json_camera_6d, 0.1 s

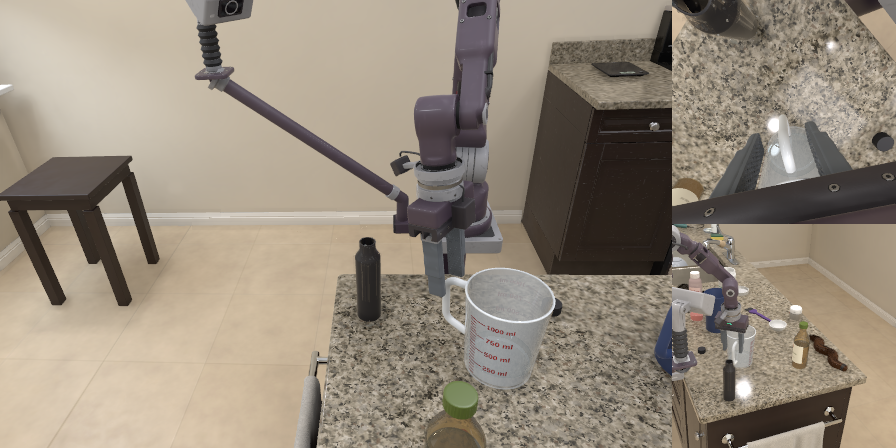R 173 84 744, 16 89 43, 64 -43 64, 50. Camera 1503, -6 -85 -52
{"arm": {"position": [0.173, 0.084, 0.744], "rotation": [-0.749, -0.175, 0.639, 0.643, -0.427, 0.636], "gripper": 0.050}}

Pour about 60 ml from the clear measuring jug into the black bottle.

{"arm": {"position": [0.167, 0.049, 0.726], "rotation": [-0.749, -0.176, 0.639, 0.643, -0.428, 0.635], "gripper": 0.081}}
